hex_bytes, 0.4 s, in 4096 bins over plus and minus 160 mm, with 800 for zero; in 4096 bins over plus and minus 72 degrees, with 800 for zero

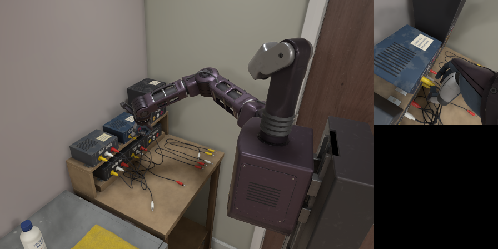R -200 646 965, -45 89 -9, 43 31 85, 11, tips 14 23 91, 14 56 92, 5 36 61, -8 34 54, -18 33 49. Base. Camera 1619, 1 51 86, 100 -3 0

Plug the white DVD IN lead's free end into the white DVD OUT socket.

52464C7639226B9486DF180080080080080080080080480F8017FE80E7FA7FC80C800800800
